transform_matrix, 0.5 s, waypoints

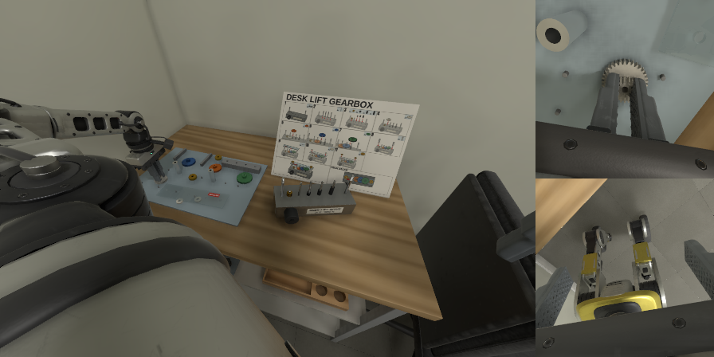R 300 -100 324, 0 0 -100, 0 -100 0, 110. L 160 682 31, 0 0 -100, -82 -57 0, 13. Base. Head 45 43. Camera 99 59 469, 52 52 -68, 71 -71 0
right matrix: 1.000 -0.001 0.000 0.300 -0.001 -1.000 0.001 -0.100 0.000 -0.001 -1.000 0.324; gripper: 0.110
left matrix: 0.574 -0.819 0.004 0.160 -0.819 -0.574 -0.001 0.682 0.003 -0.003 -1.000 0.031; gripper: 0.013
base: 0.000 0.000 0.000
head: 0.786 0.749

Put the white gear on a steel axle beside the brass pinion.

left matrix: 0.575 -0.818 0.003 0.160 -0.818 -0.575 -0.001 0.681 0.003 -0.002 -1.000 0.056; gripper: 0.000
head: 0.784 0.749
